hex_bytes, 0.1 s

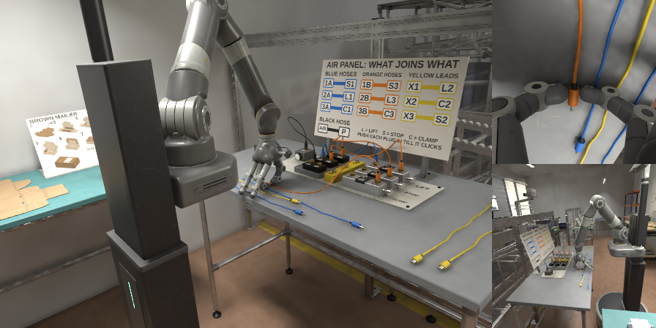R 47 518 1238, -1 100 -1, -71 -2 -70, 13, tips 0 -19 158, 30 125 157, 0 17 160, -30 122 160. Base. Camera 521, -3 32 95, 100 8 0

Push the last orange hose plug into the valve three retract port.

800800800800800800F168008367FB8008008008007C17FA800800800800800800
